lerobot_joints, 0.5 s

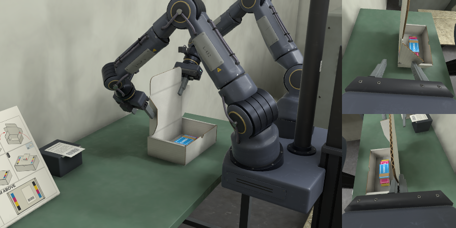R joints -13 40 -26 89 42 66 59, 514 -115 973, -2 67 -75, 100 2 0, 3. L joints -20 44 -42 92 54 69 49, 506 130 958, 1 -67 -74, -100 -2 0, 68. Torso joints 524. Base. Camera -388 1267 1483, 53 -78 -34, -82 -57 1
{"right_j1.pos": -12.8, "right_j2.pos": 40.0, "right_j3.pos": -25.7, "right_j4.pos": 89.0, "right_j5.pos": 41.9, "right_j6.pos": 65.6, "right_j7.pos": 58.8, "right_grip.pos": 2, "left_j1.pos": -20.5, "left_j2.pos": 43.7, "left_j3.pos": -41.5, "left_j4.pos": 92.3, "left_j5.pos": 53.5, "left_j6.pos": 69.4, "left_j7.pos": 49.5, "left_grip.pos": 62, "t1.pos": 523.7, "forward.pos": 0.0, "left.pos": 0.0, "turn_left.pos": 0.0}

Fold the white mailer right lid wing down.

{"right_j1.pos": -13.1, "right_j2.pos": 39.8, "right_j3.pos": -25.7, "right_j4.pos": 89.4, "right_j5.pos": 42.2, "right_j6.pos": 64.9, "right_j7.pos": 59.1, "right_grip.pos": 0, "left_j1.pos": -26.2, "left_j2.pos": 45.4, "left_j3.pos": -40.5, "left_j4.pos": 93.3, "left_j5.pos": 56.7, "left_j6.pos": 65.8, "left_j7.pos": 53.0, "left_grip.pos": 62, "t1.pos": 523.1, "forward.pos": -0.1, "left.pos": -0.1, "turn_left.pos": 0.0}
